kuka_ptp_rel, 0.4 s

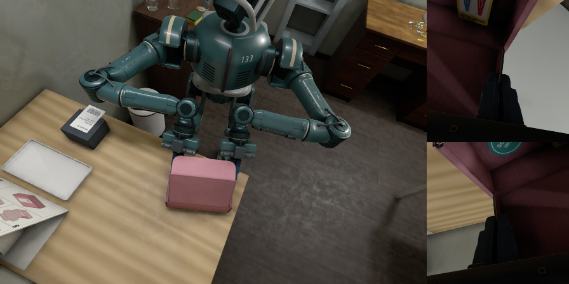R joints 88 36 -85 123 -136 93 93, 500 -111 948, 72 -6 -69, 14 99 7, 2. L joints 89 30 -85 122 -136 98 95, 489 79 952, 72 6 -69, -12 99 -4, 2. Torso joints 303. Base. Camera 770 -29 1632, -51 3 -86, -13 98 12

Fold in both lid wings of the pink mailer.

R: PTP_REL {A1 -5.01, A2 0.31, A3 -9.13, A4 7.90, A5 -23.26, A6 3.00, A7 9.68}
R: GRIP(3.9)
L: PTP_REL {A1 -1.16, A2 -0.64, A3 -13.28, A4 7.57, A5 -21.11, A6 2.32, A7 12.37}
L: GRIP(3.9)
SET_torso({t1 3.4})
